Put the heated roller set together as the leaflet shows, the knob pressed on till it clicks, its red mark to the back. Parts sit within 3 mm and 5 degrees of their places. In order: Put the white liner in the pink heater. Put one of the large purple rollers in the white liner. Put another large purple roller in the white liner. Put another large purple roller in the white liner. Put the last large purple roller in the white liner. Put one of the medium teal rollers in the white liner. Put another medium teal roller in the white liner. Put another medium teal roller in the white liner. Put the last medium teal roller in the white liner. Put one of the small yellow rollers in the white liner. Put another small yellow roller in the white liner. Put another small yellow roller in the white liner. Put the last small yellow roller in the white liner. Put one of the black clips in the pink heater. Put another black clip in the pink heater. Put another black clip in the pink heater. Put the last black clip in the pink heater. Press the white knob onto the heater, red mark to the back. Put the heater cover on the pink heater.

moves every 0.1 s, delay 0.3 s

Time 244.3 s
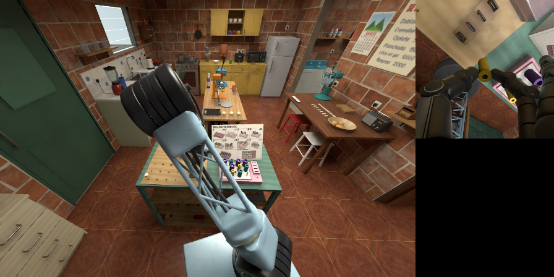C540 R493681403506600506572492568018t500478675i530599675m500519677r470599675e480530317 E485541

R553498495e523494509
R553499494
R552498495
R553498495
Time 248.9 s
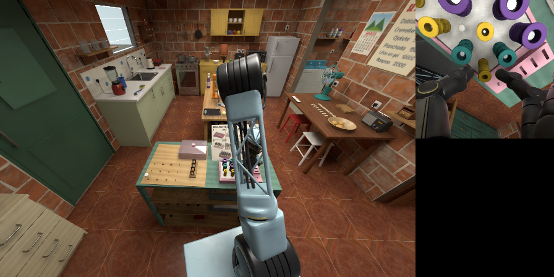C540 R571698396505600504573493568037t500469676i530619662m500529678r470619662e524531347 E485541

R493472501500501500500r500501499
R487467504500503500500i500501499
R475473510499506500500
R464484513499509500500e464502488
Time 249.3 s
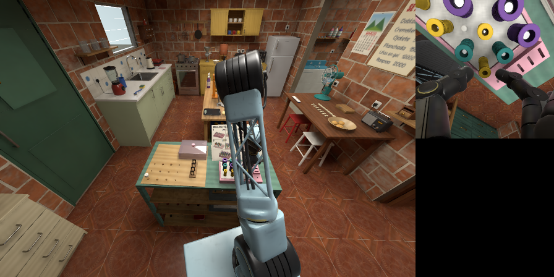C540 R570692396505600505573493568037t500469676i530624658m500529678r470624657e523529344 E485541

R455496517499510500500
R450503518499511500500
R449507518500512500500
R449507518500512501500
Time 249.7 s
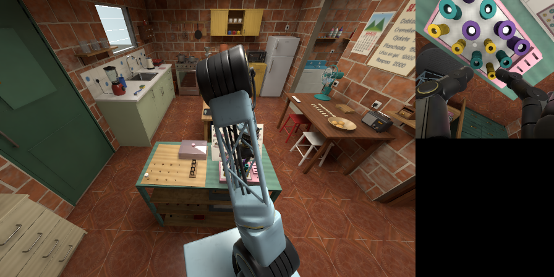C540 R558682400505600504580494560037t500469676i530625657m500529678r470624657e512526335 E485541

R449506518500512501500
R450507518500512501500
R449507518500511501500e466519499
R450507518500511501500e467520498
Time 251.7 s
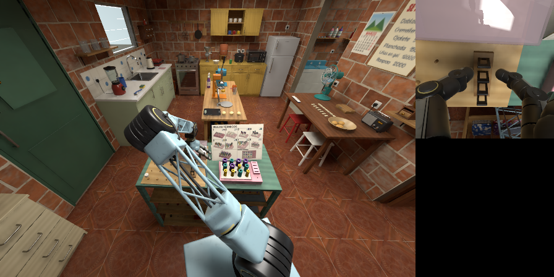C540 R474699429504600500600496495037t500469676i530625657m500529678r470624657e458563336 E485541

R500509501
R500512501500501500500
R500513501
R500511500
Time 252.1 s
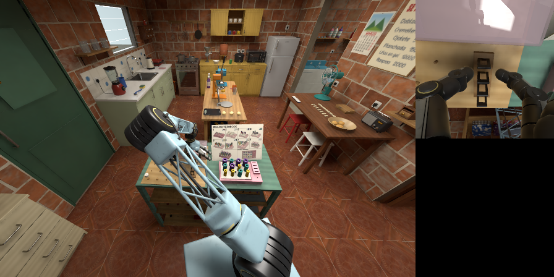C540 R474701429504600500600497495037t500469676i530625657m500529678r470624657e458564336 E485541

R501509500e497507503
R501505500
hold
hold
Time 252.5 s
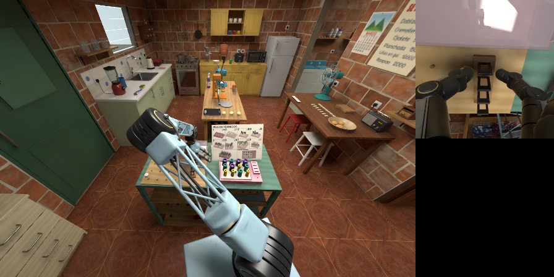C540 R474706429504600500600496495037t500469676i530625657m500529678r470624657e457567338 E485541

Rt500501500m500499500
Rt500504500m500496500
Rm500492500
Rt500504500m500496500
Rt500504500m500496500
Rt500504500m500496500
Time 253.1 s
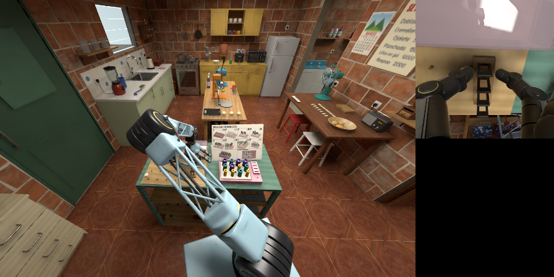C540 R474707429504600500600496494035t500470676i530625657m500528678r470624657e457568339 E485541

Rt500504500
Rt500502500i500500501m500496499
Rt500508497i500495504m500487495r500495504
Rt500514495i500493506m500478491r500493506
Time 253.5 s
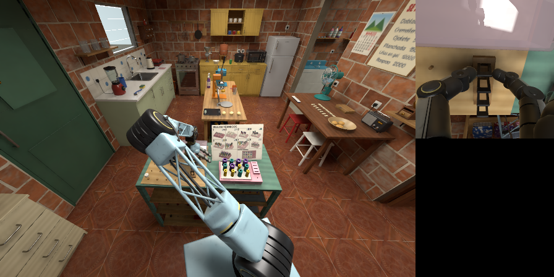C540 R474707429504600500600496494026t500474676i530625657m500523678r470624657e457568339 E485541

R500499500t500515494i500492506m500477490r500492506
R500491500t500516494i500492506m500477490r500492506
R501481500i500492506m500477491r500492506
R503469499i500492505r500492505
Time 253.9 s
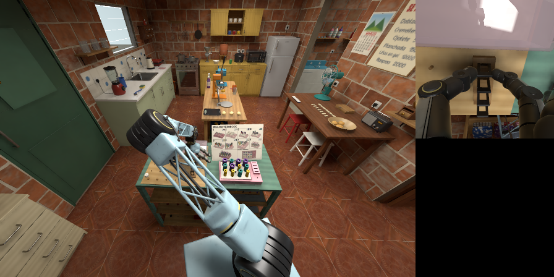C540 R474707429504600500600496494022t500475675i530620661m500521677r470619661e457568339 E485541

R507461498i500492505r500492505
R516458496i500492505r500492505e511475487
R527461493i500492505r500492505e514474489
R538471491i500492504r500492504e518476494
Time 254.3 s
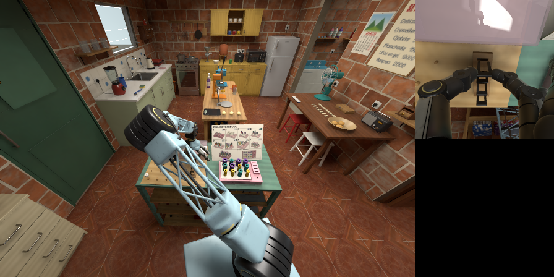C540 R475697429503600500600497494022t500476675i530610668m500521677r470609668e458563336 E485541

R546480490499499500500i500491504r500491504e520479498
R551489489e521482502
R552493488e521483504
R553494487e521485505
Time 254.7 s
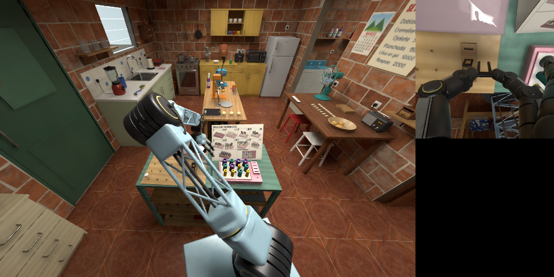C540 R488682426503600501600497495022t500476675i530600673m500521677r470600674e465551331 E485541

R553494487
R553494488
R552494488
R552495487
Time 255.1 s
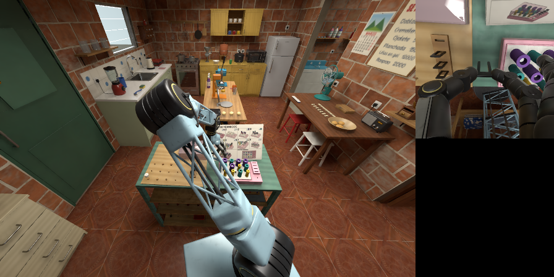C540 R511679421503600500600497495022t500476675i530595675m500521677r470595676e474543332 E485541

R552495487e523491507
R553494488e522493508
R553494488e524492508
R553494488e526493508
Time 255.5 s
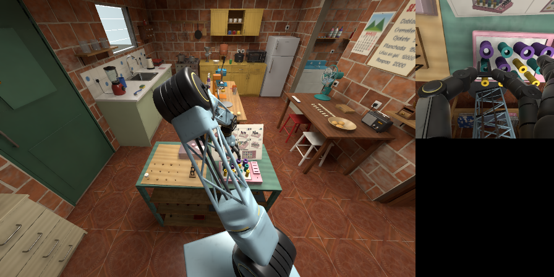C540 R534676415503600500600497495022t500476675i530595675m500521677r470595676e486537335 E485541

R553494487e526494508
R552494487e526495509
R552495488500499499500e526496509
R551497488e526498510
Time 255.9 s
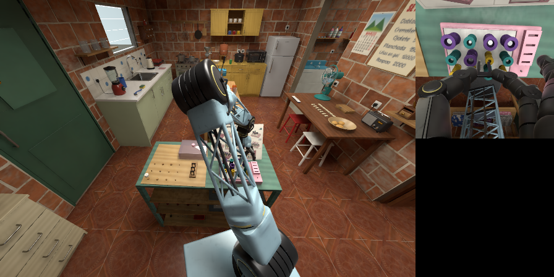C540 R557674410503600500600497495022t500476675i530595675m500521677r470595676e497533339 E485541

R548500488e525500512
R537510491
R525520494
R513522497
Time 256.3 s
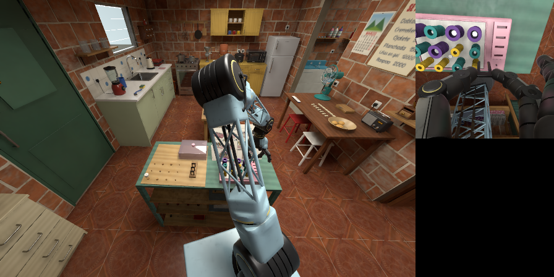C540 R580672405503600500600497497022t500476675i530595675m500521677r470595676e509532343 E485541

R505518499
R501510499
hold
hold
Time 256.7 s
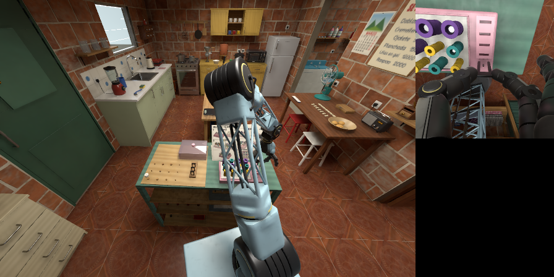C540 R590680403503600500600497496022t500476675i530595675m500521677r470595676e517535350 E485541

hold
hold
hold
hold
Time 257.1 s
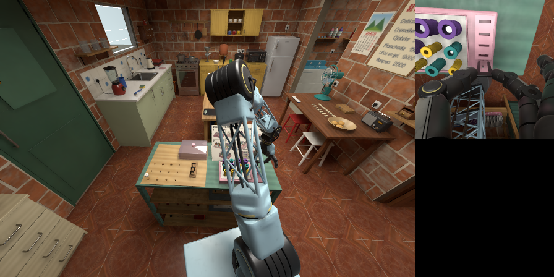C540 R590682403504600500600496496022t500476675i530595675m500521677r470595676e518536351 E485541

R499500500
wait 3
R501507500
R501515500
R501520500
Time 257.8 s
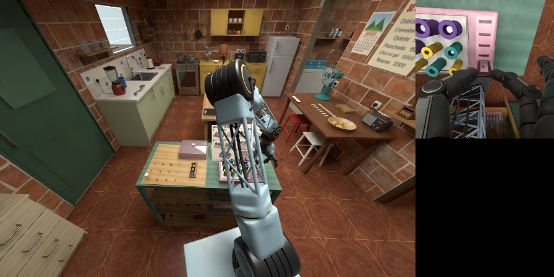C540 R590682403504600500600496496022t500476675i530595675m500521677r470595676e518536351 E485541

R500521500501500501500
R500518499
R501513500
R501509500
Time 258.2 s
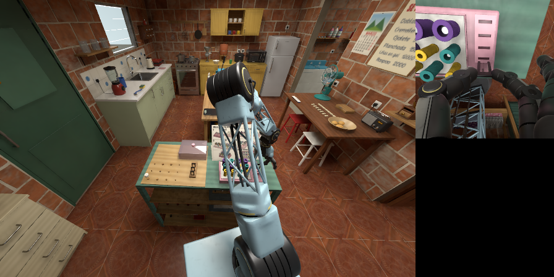C540 R590688403503600500600497496022t500476675i530595675m500521677r470595676e519538354 E485541

R499508500
R500508500e498506505
R500508500e498506505
R500508500
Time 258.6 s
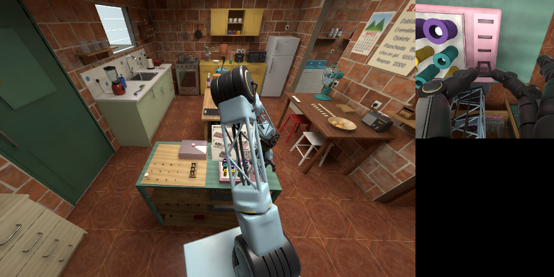C540 R590694403503600500600497496022t500476675i530595675m500521677r470595676e522541358 E485541

R501507500
R500504500
hold
hold
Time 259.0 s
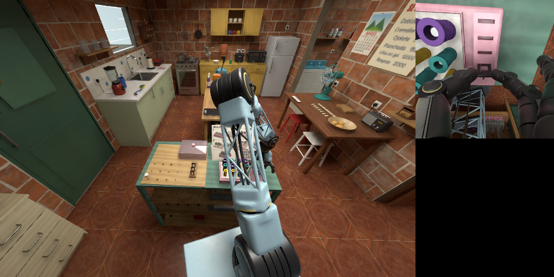C540 R590698403503600500600497496022t500476675i530595675m500521677r470595676e522543360 E485541

hold
R500501500t500512496m500482494
Rt500504499m500494498
Rt500499500m500500501
Rm500501500
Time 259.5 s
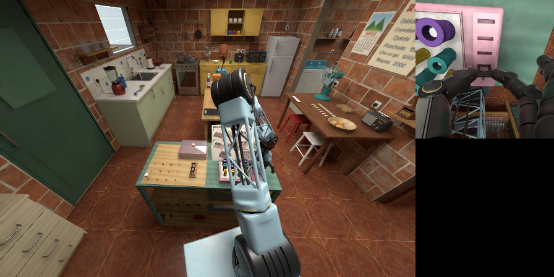C540 R590698403503600501600497496024t500475675i530595675m500522678r470595676e522543361 E485541

Rt500499500
Rt500499500m500500499
Rt500497500i500502499m500503500r500502499
Rt500495500m500505500
hold
Ri500513493r500513493
R500499500i500516491r500516491
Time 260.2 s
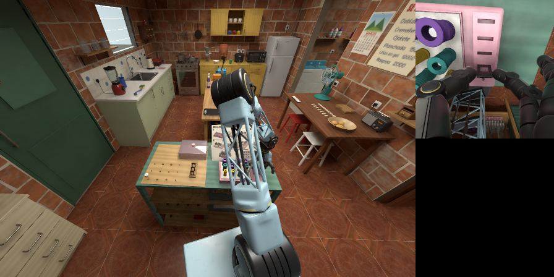C540 R590698403503600501600497496029t500473675i530596675m500525678r470596675e522544361 E485541

R500492500i500520488m500501500r500520488
R499483500i500512492
R493475500i500510493r500510493
R486471502i500507494r500507494
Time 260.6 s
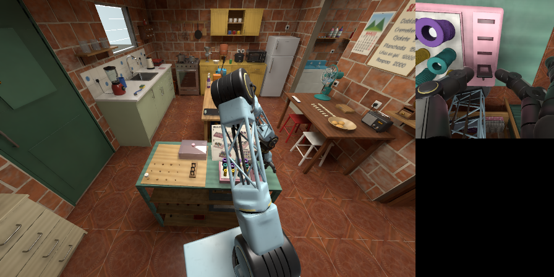C540 R590698403503600501600497496036t500469675i530609668m500528678r470609668e522544361 E485541

R473478504
R462488506i500503497r500503497
R454496508
R451500508e466502488
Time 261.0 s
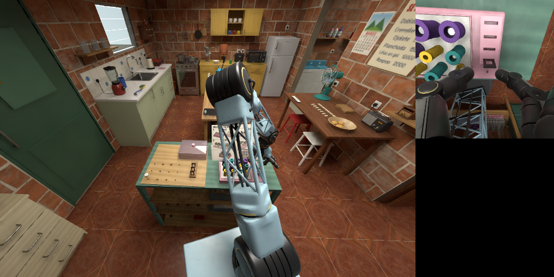C540 R586687403503600501600497496036t500469675i530622659m500529678r470622659e518538354 E485541

R449502507e466504489
R448502508e470503488
R450502508
R450502508500500500500
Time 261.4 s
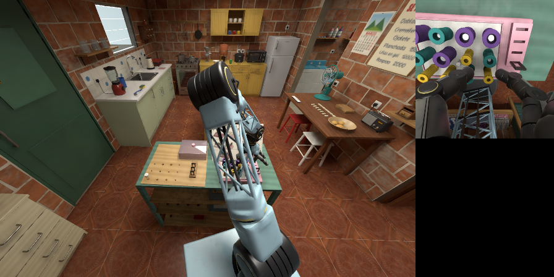C540 R565685406503600501600497496036t500469675i530624657m500529678r470624657e506536347 E485541

R449502508
R449502508
R450502508
R450501508e473509488
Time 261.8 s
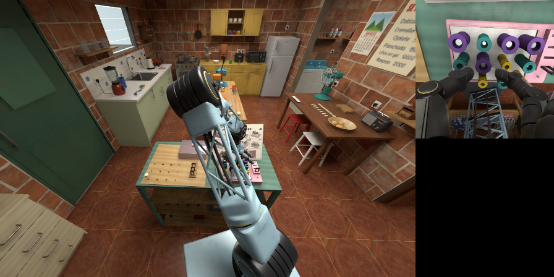C540 R543686410504600500600496496036t500469675i530624657m500529678r470624657e493538341 E485541

R449501508500501500500e473510488
R449502508e476510489
R450502508500500501500e478511489
R450502507
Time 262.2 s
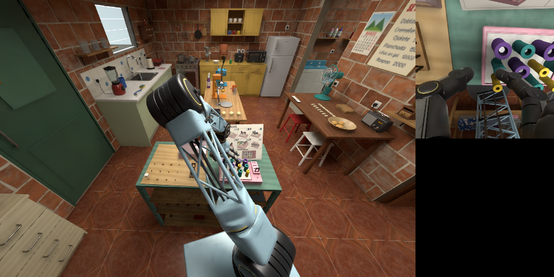C540 R520687413504600500600496496036t500469675i530624657m500529678r470624657e481541336 E485541

R449502508
R449502508
R452505508
R456508507
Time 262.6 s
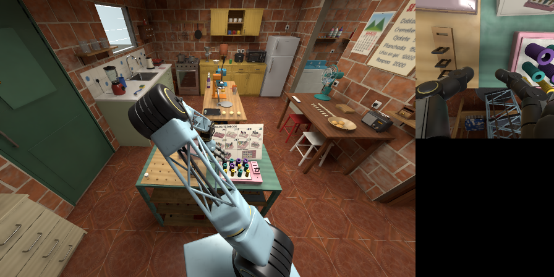C540 R498687416504600500600496495036t500469675i530624657m500529678r470624657e470546330 E485541

R466517505
R478524504e485520505
R489523502e490517507
R496517501
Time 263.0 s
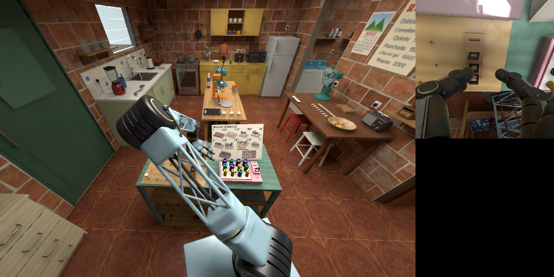C540 R478690419504600500600496495036t500469675i530624657m500529678r470624657e462552328 E485541

R500508500
hold
hold
R500508499
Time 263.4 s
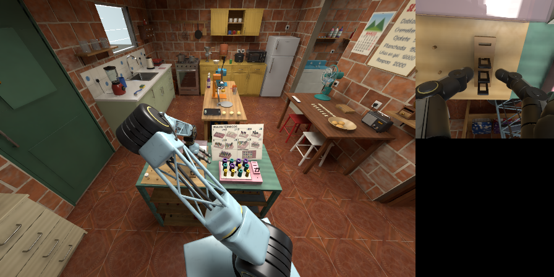C540 R473699420504600500600496495037t500469675i530624657m500529678r470624657e457559330 E485541

R501516500499501500500
R501518500
R500514501
R500508500
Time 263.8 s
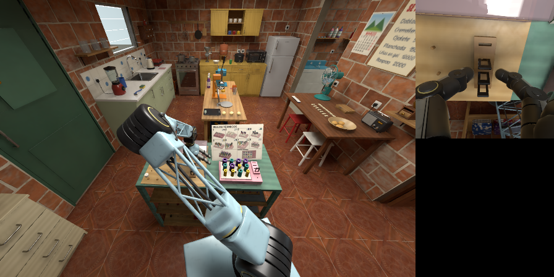C540 R473702420503600500600497495037t500469675i530624657m500529678r470624657e457560331 E485541

hold
hold
hold
hold
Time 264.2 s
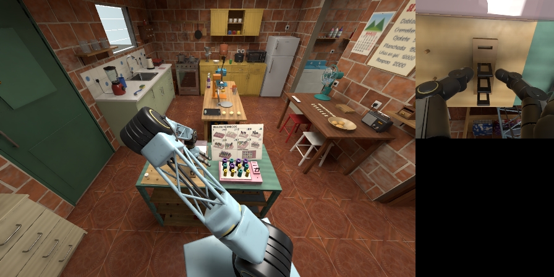C540 R473707420503600499600497494037t500469675i530624657m500529678r470624657e456563334 E485541

Rt500501500m500499500
Rt500504500m500496500
hold
Rt500504500m500496500
Rt500504500m500496500
Rt500504500m500496500
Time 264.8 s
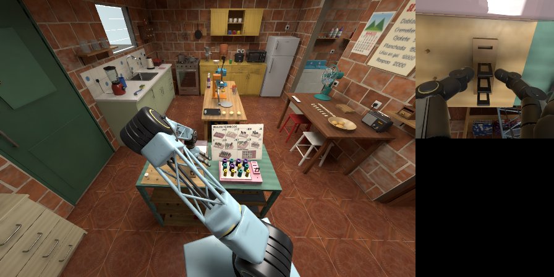C540 R473707420503600499600497494033t500471675i530624657m500527678r470624657e456563334 E485541

Rt500504500m500496500
Rt500502500i500500501m500496499r500500501
Rt500507497i500496504m500486495r500495504
Rt500513495i500493506m500478491r500493506
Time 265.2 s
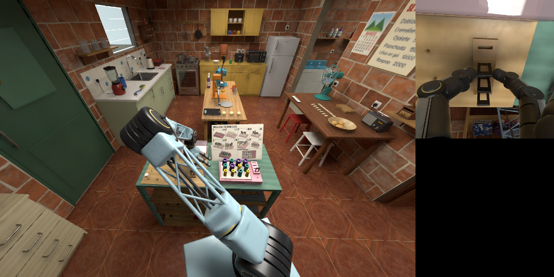C540 R473707420503600499600497494025t500475676i530624657m500523678r470624657e456563334 E485541

R501499500t500515494i500493506m500477490r500492506
R501491499t500515495i500492506m500477491r500492506
R501482499i500492506r500492506
R502470500i500492506r500492505
R506462500i500492505r500492505
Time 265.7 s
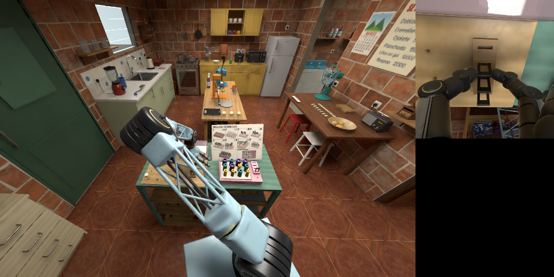C540 R473707420503600499600497494022t500476675i530619662m500521677r470618662e456563333 E485541

R516459499i500492505r500492505e510477486
R526462498i500492505r500492505
R536472496i500492504r500492504
R545481496r500491504
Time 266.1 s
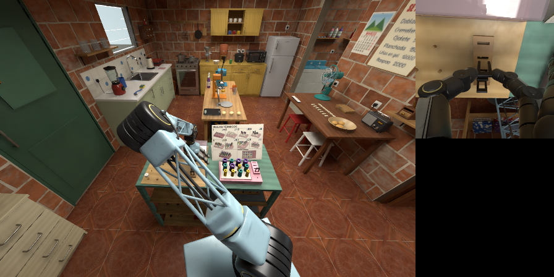C540 R475695420503600500600497494022t500476675i530609669m500521677r470608669e459556329 E485541

R551489496
R552494496i500496502r500496502e520488509
R552497495500499500500e519491510
R552497494e521491511
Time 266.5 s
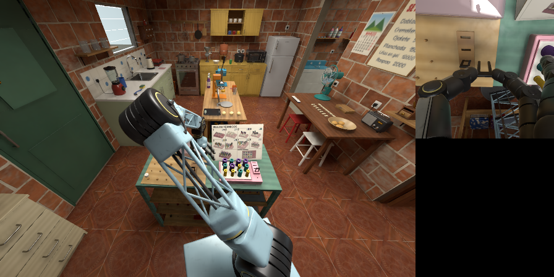C540 R490682418503600500600497495022t500476675i530599674m500521677r470598674e467546327 E485541

R553496495
R553496495
R553497495
R552496496
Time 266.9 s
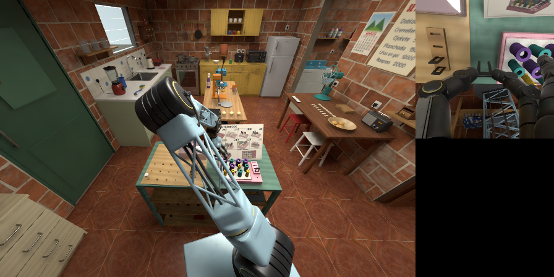C540 R513680416503600500600497496022t500476675i530596676m500521677r470595676e477541331 E485541

R553496495
R552496495e522498513
R552496495
R552497495
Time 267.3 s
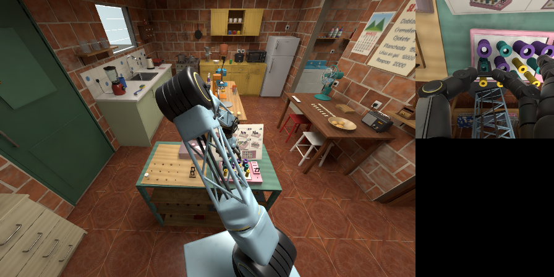C540 R536679415502600500600498496022t500476675i530595676m500521677r470594676e488537337 E485541

R553497495
R552496494499499499500
R550496495
R548498496e524503514
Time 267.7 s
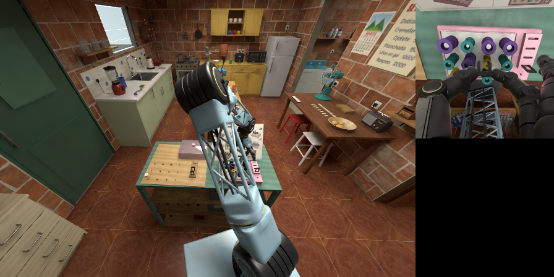C540 R559677413502600500600498496022t500476675i530595676m500521677r470594676e500535343 E485541

R541503496e521505514
R531508497e517506514
R517512498e510507512
R507514499e505507509
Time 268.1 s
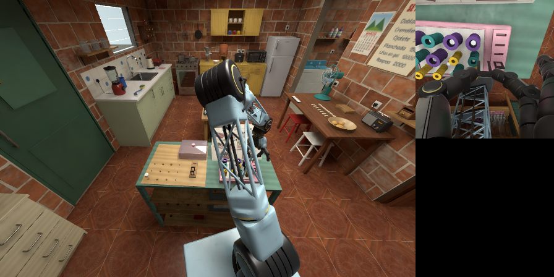C540 R581676411503600499600497497022t500476675i530595676m500521677r470594676e512536349 E485541

R502510500e502505505
R500503500e500501501
Re499499499
hold
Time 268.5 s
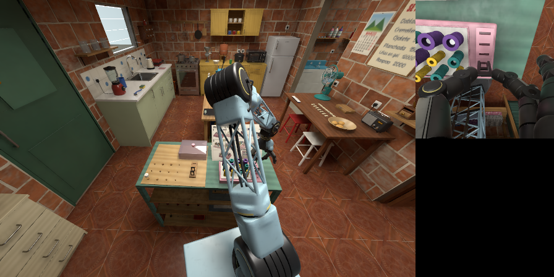C540 R590681410503600499600497497022t500476675i530595676m500521677r470594676e517539354 E485541

R500501500
R500507500
R500513500501500500500
R500519500
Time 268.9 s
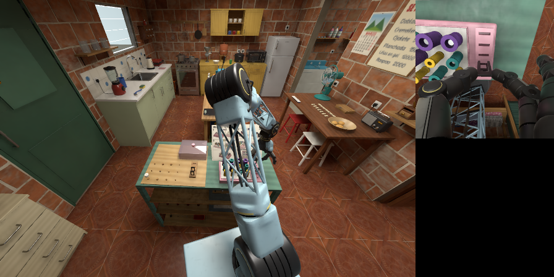C540 R590682410503600499600497496022t500476675i530595676m500521677r470594676e518539355 E485541

R501521499
R501518499501499499500
R499514499
R500509499
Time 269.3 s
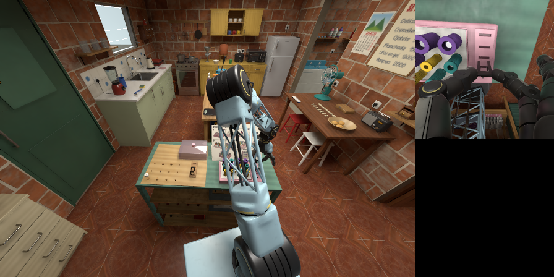C540 R590687410503600500600497497022t500476675i530595676m500521677r470594676e519541357 E485541

R500507500
R500507500
R500508500
R500509500e499507506
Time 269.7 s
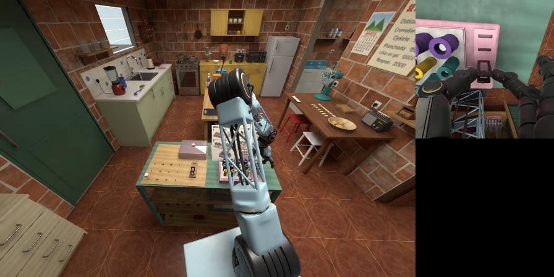C540 R590693409504600500600496497022t500476675i530595676m500521677r470594676e520544360 E485541

R500508500
R499504500
R500501500
hold
